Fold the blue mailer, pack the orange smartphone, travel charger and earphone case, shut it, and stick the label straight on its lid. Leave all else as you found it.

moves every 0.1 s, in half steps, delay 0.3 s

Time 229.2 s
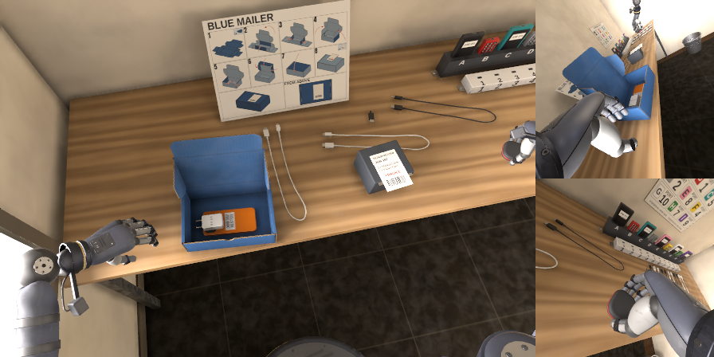C563 R658712378501600500528499596052t515513624i521579625m503579626r487573621l473574610e668649276 L429712312521596516423526442047t515484625i521422626m504422626r488422621l472420609e411684217

R376492472499488501500
R377494471499486501500t502540489i498476495r501497500
R377496471500486500500t502539489i498477495
R377500468500486500500t502537490i499478495m501487497
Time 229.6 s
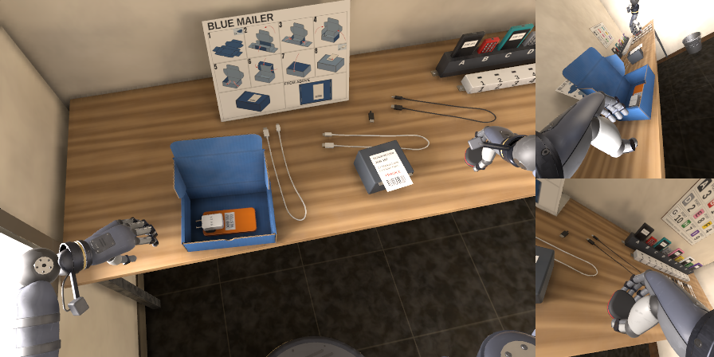C563 R630710372500600500519500598051t515513624i522579626m504579626r487573621l473574610e667650280 L429712312521596516423526442047t515484625i521422626m504422626r488422621l472420609e411684217

R377500468499486501500t502536491e471518553
R377500468499486501500t501535491i499479496m501488497e464518560
R376500470500484500500t501535492m500488497e455520566
R376502467500484500500t501534492i499480496e447524568
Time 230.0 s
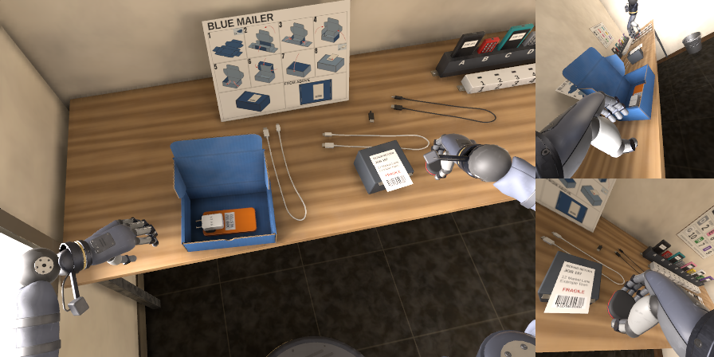C563 R603709365500600500509500600052t515513624i521579625m504579626r488573622l473574610e662654290 L429712312521596516423526442047t515484625i521422626m504422626r488422621l472420609e412684217

R377500468500486500500e435524571
R379500467499486501500e428522570
R382502464499486501500
R386504460500488500500
